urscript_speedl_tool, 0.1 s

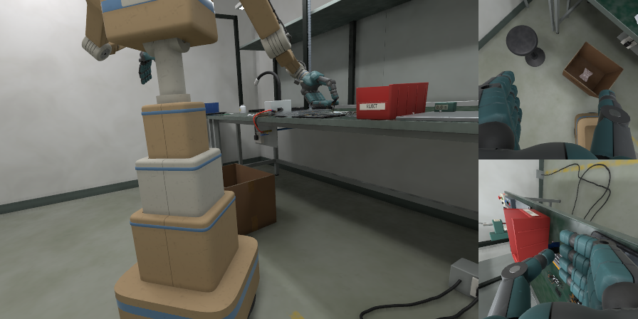R 428 13 1209, 48 62 -62, -38 79 48, 8, tips 0 -21 181, 43 13 184, 14 13 184, -14 13 184, -43 13 184. L -511 -205 1700, 13 90 42, 95 0 -30, 156, tips 0 97 180, 43 -93 183, 14 -93 183, -14 -93 183, -43 -93 183. Camera 858, -2 22 98, 100 7 0

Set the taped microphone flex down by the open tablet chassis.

speedl(in_tool([0.003, 0.018, -0.007, 0.00, 0.00, 0.00]), a=5) # right
rq_move(255) # right
set_thumb([0.000, 0.000, 0.000]) # right
set_index([0.000, 0.000, 0.000]) # right
set_middle([0.000, 0.000, 0.000]) # right
set_ring([0.000, 0.000, 0.000]) # right
set_little([0.000, 0.000, 0.000]) # right
speedl(in_tool([-0.001, 0.000, 0.003, 0.00, 0.00, 0.00]), a=5) # left
rq_move(0) # left
set_thumb([0.000, 0.000, 0.000]) # left
set_index([0.000, 0.000, 0.000]) # left
set_middle([0.000, 0.000, 0.000]) # left
set_ring([0.000, 0.000, 0.000]) # left
set_little([0.000, 0.000, 0.000]) # left
